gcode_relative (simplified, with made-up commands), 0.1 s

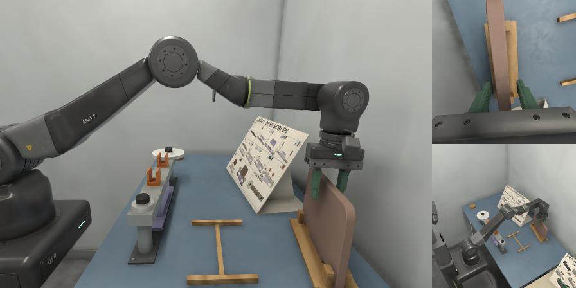R 804 -43 159, 0 0 -100, -99 17 0, 44. Base. Camera 502 -515 405, 7 96 -25, 100 -6 3

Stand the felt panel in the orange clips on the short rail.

G91 G1 X0.0 Y0.0 Z0.0 A0.0 B0.0 C0.0 S38.0
